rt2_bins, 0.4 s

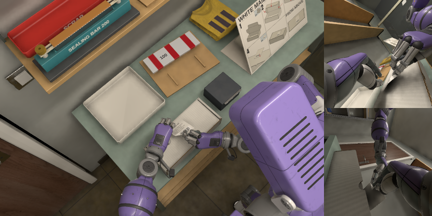R 432 8 116, 91 20 -36, 8 76 64, 0, tips 16 47 122, 24 49 125, 6 49 124, -11 43 56. L 490 37 123, 27 -52 -81, -38 71 -59, 8, tips 15 -35 124, 21 -58 125, 4 -59 125, -13 -59 122. Base. Camera 184 260 1199, 34 -22 -92, -69 -72 -8

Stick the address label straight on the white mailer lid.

0 127 128 124 128 118 128 255 128 128 128 128 128 128 128 128 128 128 128 128 128 108 116 128 128 128 232 128 128 128 128 128 128 128 128 128 128 128 128 128 128 128
